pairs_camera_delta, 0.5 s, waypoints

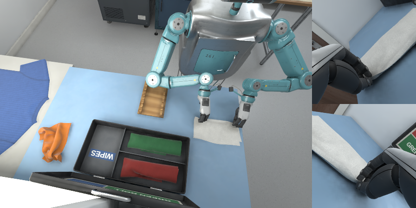R 253 80 887, -5 66 75, -8 75 -66, 0, tips 16 43 122, 21 56 124, 4 56 123. L 437 105 882, -8 66 75, 18 -73 66, 0, tips 16 -43 123, 21 -55 125, 4 -53 123. Base. Camera 1683, 3 -46 -89

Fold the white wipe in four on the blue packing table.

R: position x=+0 y=+0 z=+1 thumb thumb_x=+1 thumb_y=+12 thumb_z=-5 index index_x=-1 index_y=-9 index_z=-3 middle middle_x=+0 middle_y=+0 middle_z=+0 | L: position x=+0 y=+0 z=+0 rotation rx=+0.2 ry=+0.1 rz=-0.2 thumb thumb_x=+2 thumb_y=-14 thumb_z=-6 index index_x=-1 index_y=+11 index_z=-4 middle middle_x=+0 middle_y=+1 middle_z=-1 | base forward=+0 left=+0 turn_left=+0.0
